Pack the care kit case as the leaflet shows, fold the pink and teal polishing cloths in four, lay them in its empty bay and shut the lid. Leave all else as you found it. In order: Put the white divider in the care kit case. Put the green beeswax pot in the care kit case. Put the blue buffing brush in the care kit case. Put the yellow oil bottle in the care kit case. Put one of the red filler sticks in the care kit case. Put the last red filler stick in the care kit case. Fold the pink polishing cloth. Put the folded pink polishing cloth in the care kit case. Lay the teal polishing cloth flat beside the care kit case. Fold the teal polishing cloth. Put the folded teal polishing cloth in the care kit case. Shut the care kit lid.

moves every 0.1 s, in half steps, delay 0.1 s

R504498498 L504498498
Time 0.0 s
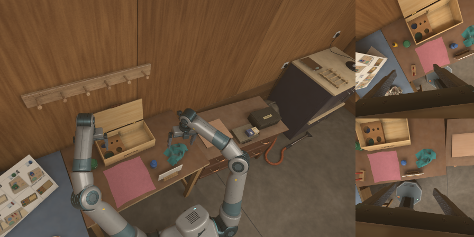C551 R547784428500600500597500524128e615740382 L427786412500600500597500524128e439756336

E494510
E479534
E463561
E454576
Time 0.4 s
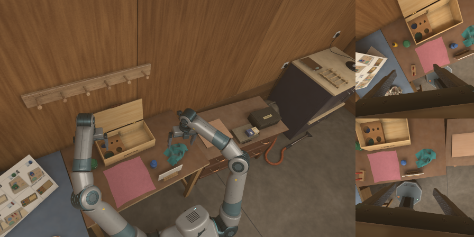C551 R547784428500600500597500524128e615740382 L427786412500600500597500524128e439756336

E458569
hold
hold
hold
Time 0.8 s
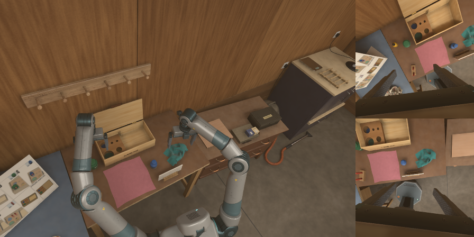C551 R547784428500600500597500524128e615740382 L427786412500600500597500524128e439756336

hold
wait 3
L503496499
R503492499e496496505 L503490499e501494507
R503482499e496486505 L503480499e501486507
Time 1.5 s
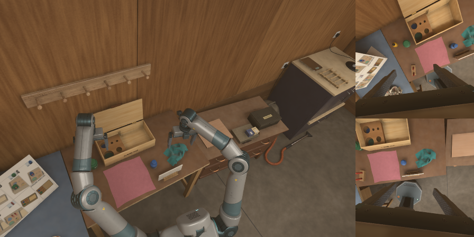C551 R547784428500600500597500524128e615740382 L427786412500600500597500524128e439756336

R503470499e496474505 L503470497e500472504
R503460497e497462503 L503458497e500462504
R503450497e496454505 L503448497e502454505
R503440497e494450504 L503438497e504448510
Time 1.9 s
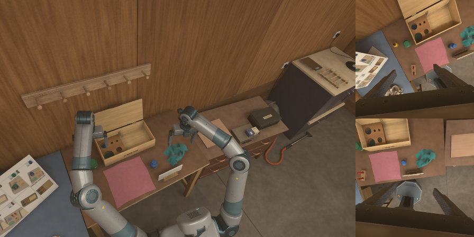C551 R547779428500600500597500524128e615736382 L427781412500600500597500524128e439752337

R503432499e491450505 L503432497e508446512
R503436499e493450506 L503436499e506446511
R503440499e494450504 L503440499e505446509
R503448497e498450504 L503446499e500448504
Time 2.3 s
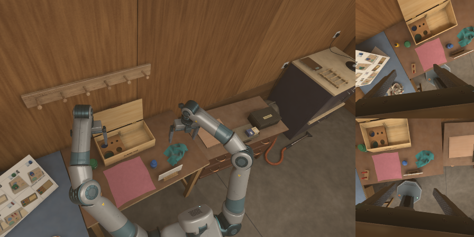C551 R547768428500600500597500524128e614727382 L427770412500600500597500524128e440743337

R503448497e497448503 L503446497e500448504
R503446497e497448503 L503444497e500450504
R503442497e496450505 L503442497e501448507
R503444497e496450505 L503444497e501450507
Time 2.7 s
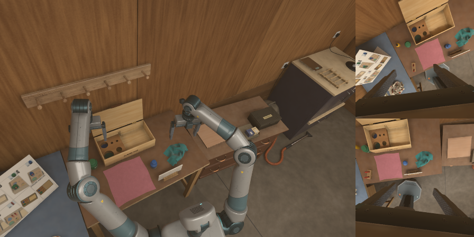C551 R547759428500600500597500524128e614718381 L427761412500600500597500524128e440733337

R503446499e496452505 L503444497e501450507
R503448499e496452505 L503446497e501450507
R503448499e496452505 L503448499e500450506
R503448497e498450506 L503446499e501450507
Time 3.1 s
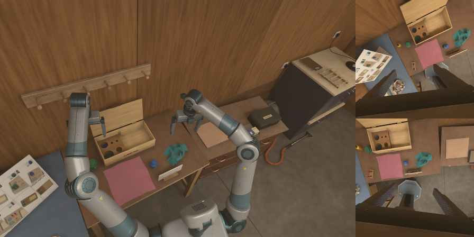C551 R547750428500600500597500524128e614709381 L427751412500600500597500524128e440725337

R503446497e496450505 L503444497e501448507
R503448497e498450504 L503446497e500450504
R503448497e496450505 L505448498e500450504
R503446497e496450505 L503446497e501450507
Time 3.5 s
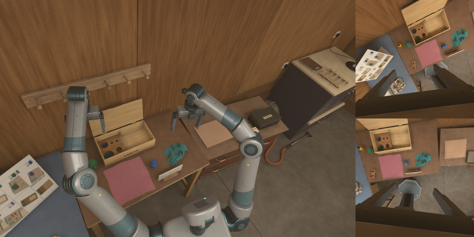C551 R547741428500600500597500524128e614700382 L427743412500600500597500524128e440715337

R503446499e496450505 L503446497e501450507
R503446499e496450505 L503444497e501450507
R503446497e496450505 L505444498e501450507
R503446497e496450505 L503446499e501450507
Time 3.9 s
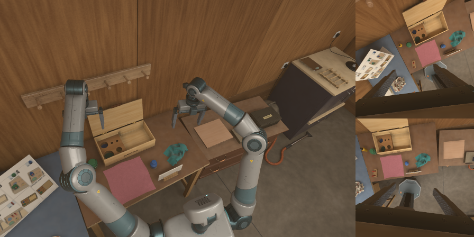C551 R547732428500600500597500524128e614691381 L427734412500600500597500524128e440706337

R505446498e496450505 L503446499e501450507
R505450498e498450506 L503450497e500450506
R503458497e500450504 L505456498e495452502
R503468497e500460504 L503466497e496462500
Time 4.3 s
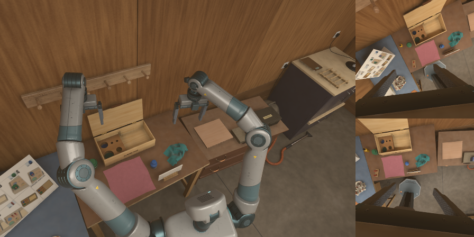C551 R547723428500600500597500524128e614682381 L427725412500600500597500524128e440697337

R503478497e498476506 L503478497e497478503
hold
hold
hold
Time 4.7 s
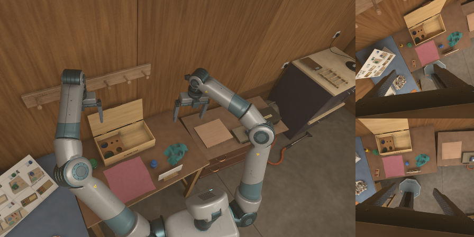C551 R547720428500600500597500524128e615676381 L427722412500600500597500524128e439692336

hold
R503498497
hold
B501500501
B507499509
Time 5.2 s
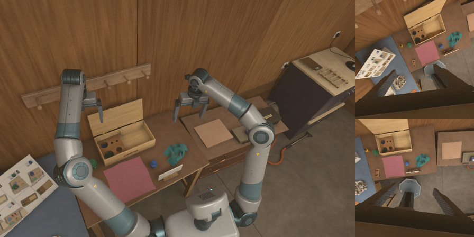C551 R547720428500600500597500524128e615676381 L427722412500600500597500524128e439692336

B518499524
L501500503 B530498540
B540498552
B546498559
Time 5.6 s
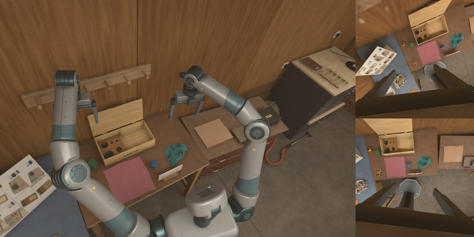C551 R539719432500600500595500530128e608676391 L420721408500600500595500530128e436692335

B547498560
B542498555
B533498545
B521499530
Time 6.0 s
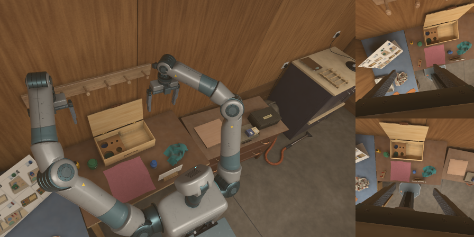C551 R510721447501600499589500546128e588676415 L397723403500600499589500546128e427692331

B509500514
hold
hold
hold
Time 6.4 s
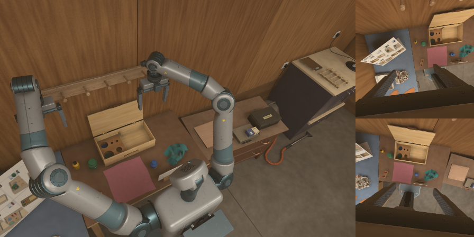C551 R502720446500600500586500551128e581676421 L391722397500600500586500551128e425692327

hold
hold
hold
hold
